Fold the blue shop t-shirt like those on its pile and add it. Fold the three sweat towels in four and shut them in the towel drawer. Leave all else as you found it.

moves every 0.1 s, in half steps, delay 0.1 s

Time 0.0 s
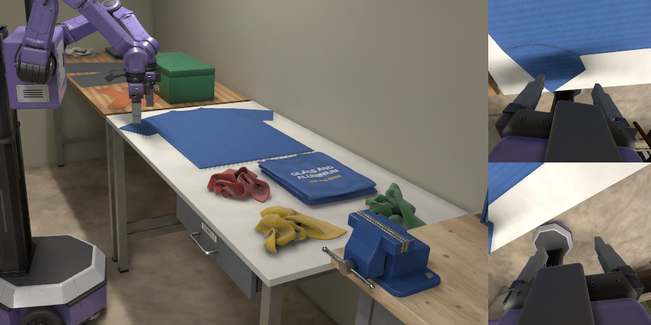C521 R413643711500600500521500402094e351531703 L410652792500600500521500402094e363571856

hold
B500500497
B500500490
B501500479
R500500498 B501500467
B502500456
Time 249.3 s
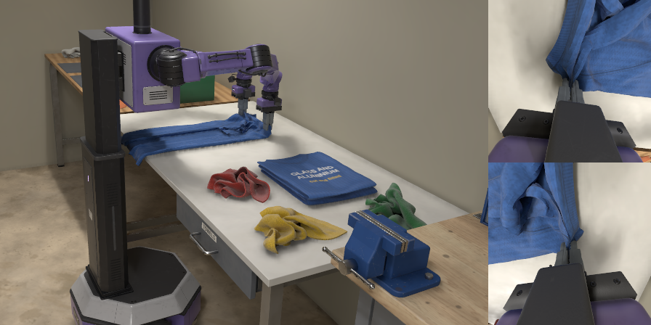C521 R531673793501600500588499548006e516584715 L504672840502600502412502453006e422614863

R459444478506500492500e504454458 L457446478506500492500
R457444476506500490500 L457446478506500492500
R455444476506500490500 L457446476506500492500
R453446476504500492500 L459446476504500492500e465480520
R455446476504500492500 L457446476504500492500e467480518
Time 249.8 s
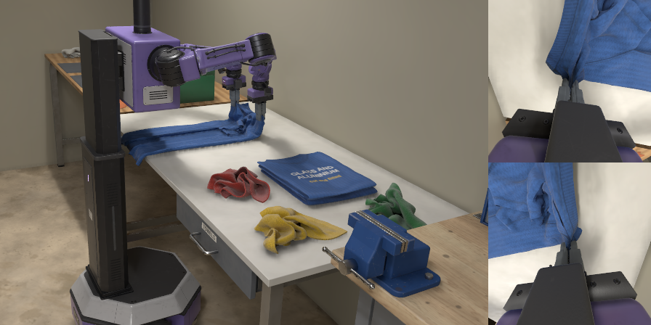C521 R522661788509600505587490548006e516574707 L496661836509599505412510453006e414608868

R455446476504500492500 L459446478504500492500e469480516
R457444476504500494500 L457446478504500492500e473474513
R457444476504500494500 L459446476504500494500e475474513
R457446476502500494500 L457446476504500494500
R457446478502500494500 L457446478504500496500
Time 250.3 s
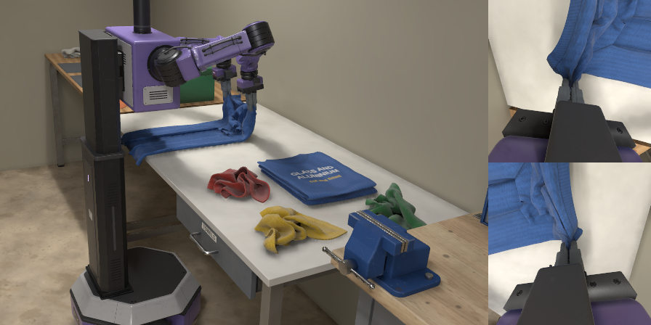C521 R513649783514599508587484547006e513564700 L487650831515599508413517453006e408604871

R459446478502500494500 L457446478504500494500
R459444478504500494500 L457446478
R457444476504500494500 L457446476504500494500
R459446476504500494500e483468471 L459448478e482474505
R465456480 L465456480504500496500
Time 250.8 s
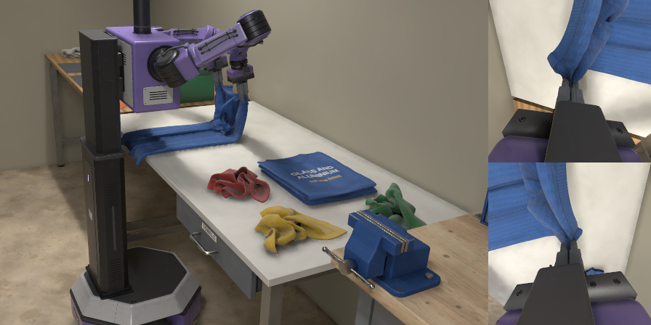C521 R504638778519598510586479547006e509556694 L478638826519598511414522454006e403597873

R473466485 L473466485
R486480493500500498500 L484480491502500498500
hold
R498498500500500500500
hold
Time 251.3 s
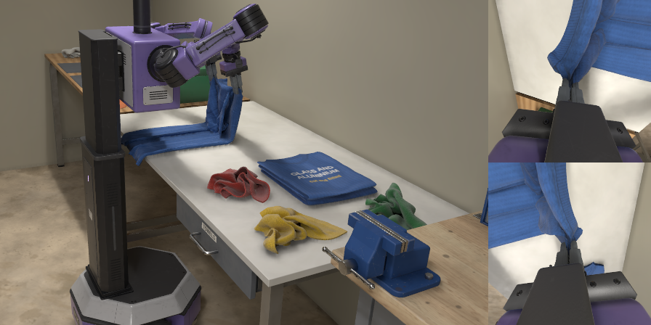C521 R500632776521597511585477547006e507553692 L473633823521597512415524454006e402595873

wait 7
L500500500
hold
hold
hold
hold
B496500500
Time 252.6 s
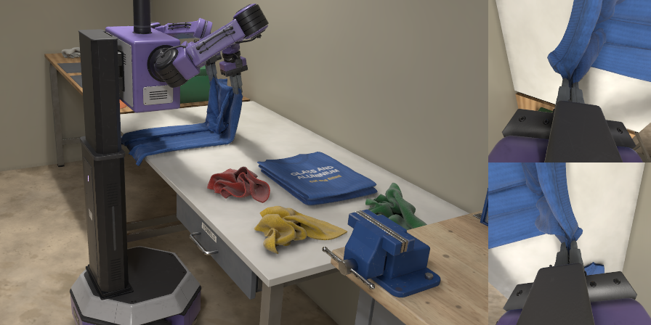C521 R500632776520597511585477547006e507553692 L473633824521597512415524454006e402595873

B486500500
B472500500
B459500501
B448500501
B440500501
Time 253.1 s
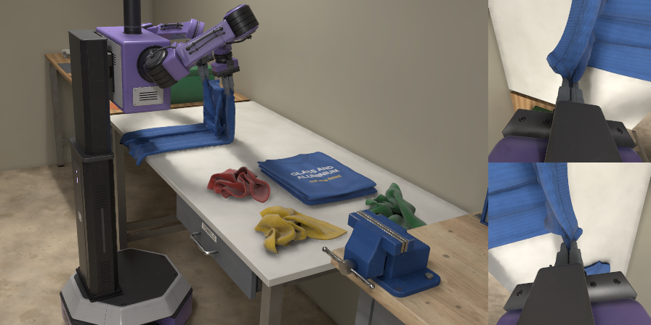C521 R486633769520597511585477547006e494553685 L460633816521597512415524454006e388595866

B436500501
B434500501
B435500501
B438500500
B445500500
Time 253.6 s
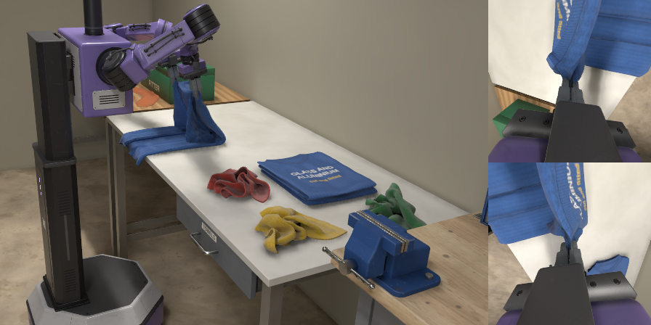C521 R457632753520597511585477547006e465553669 L430633800521597512415524454006e358595850

B455500500
B467500501
B480500500
hold
hold
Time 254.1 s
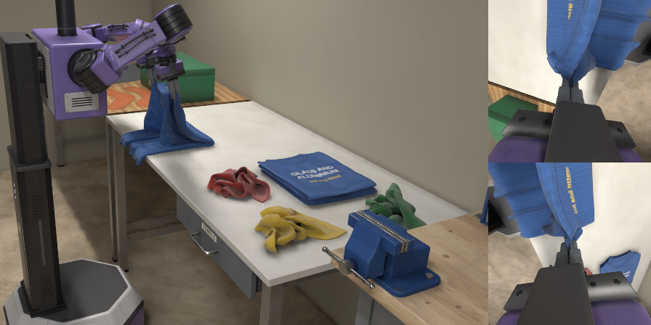C521 R443632745521597511585477547006e451553661 L416633793521597512415525454006e345595842

hold
hold
hold
hold
hold
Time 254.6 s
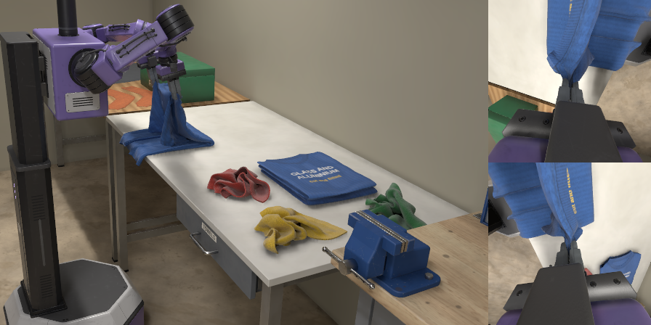C521 R443632745520597511585477547006e452553662 L417633793521597512415524454006e345595842

hold
R504500502 L504500502 B499500500
R504500502 L504500502 B498500500
R506500504 L506500504 B496500500
R510500506 L510500506 B494500500
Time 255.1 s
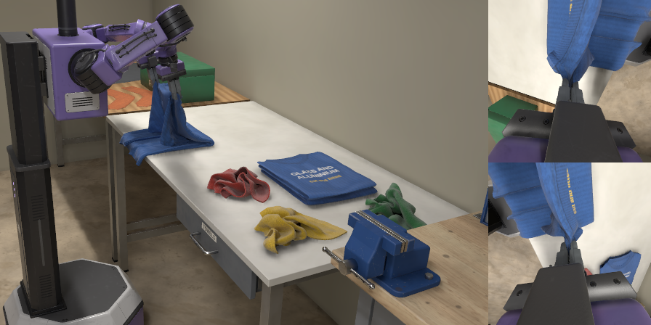C521 R444633746520597511585477547006e451553661 L417633793521597512415524454006e345595842

R514500507 L514500507 B493500500
R516498509 L516498509 B492500500
R521498511 L519498511 B491500500
R523500511 L523500513 B489500500
R525500513 L525500513 B488500500
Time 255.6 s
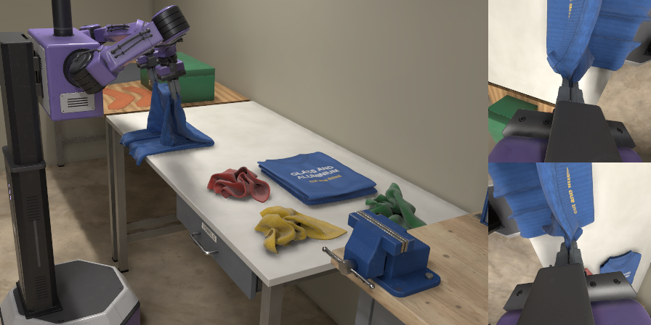C521 R444632745520597511585477547006e448554660 L417633793521597512415524454006e342595839

R527500513 L527500515 B487500500
R529498517 L529498515 B486500500
R533500516 L533498516e518506495 B485500500
R533500518 L533498518e518510495 B484500501
R535500518 L535500518 B484500501
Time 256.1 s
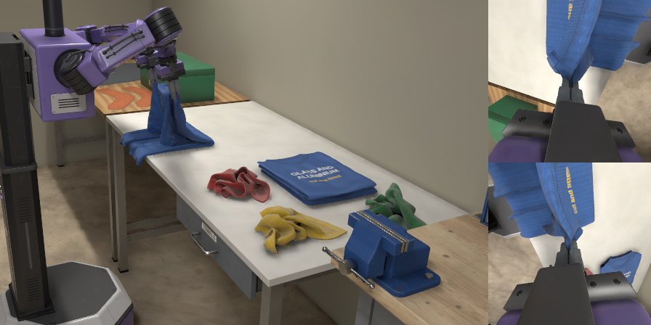C521 R443633745520597511585477547006e442556659 L417633793521597512415524454006e339596835

R535498520 L535500520 B483500500
R537498520e509514514 L537500520 B483500500
R539500520e511516514 L537500520 B482500500
R539500520 L539498520 B482500500
R539500520 L539500520 B482500500
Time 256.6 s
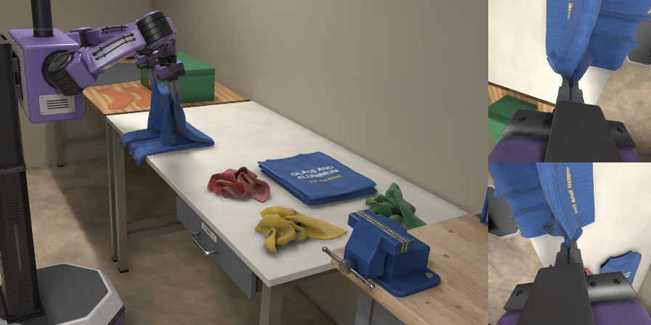C521 R443633745520597511585477547006e436559658 L416633793521597512415524454006e335596829

R537500520 L537498520e524510491 B483500500
R537498520 L537500522 B483500500
R537500520 L537500520 B483500500
R535498520 L537500520 B484500500
R535498518 L533498518 B485500500
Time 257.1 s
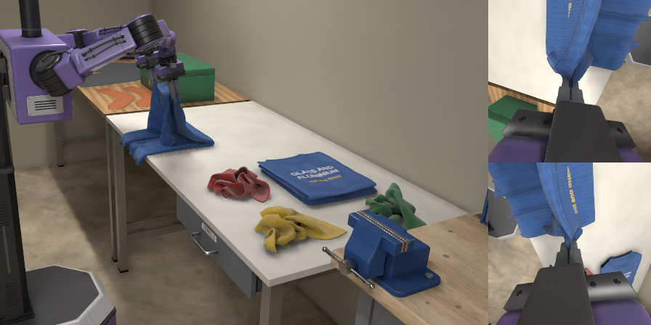C521 R443633745520597511585477547006e429561657 L416633793521597512415524454006e332598823

R533500518 L533498518 B485500500
R533500516 L531500517 B486500500
R529500515e505516514 L529500515 B487500500
R527498515 L527500515 B488500500
R525500513 L525500513 B489500500
